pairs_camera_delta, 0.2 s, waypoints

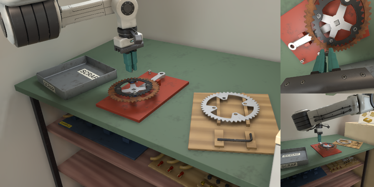R -33 -96 1164, 8 87 48, -81 34 -48, 11. Base. Camera 575, -9 -87 -48

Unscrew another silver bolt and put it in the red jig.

position x=+9 y=-10 z=+15 rotation rx=+1.1 ry=+8.4 rz=+4.5 grip=-11 | base forward=+0 left=+0 turn_left=+0.0
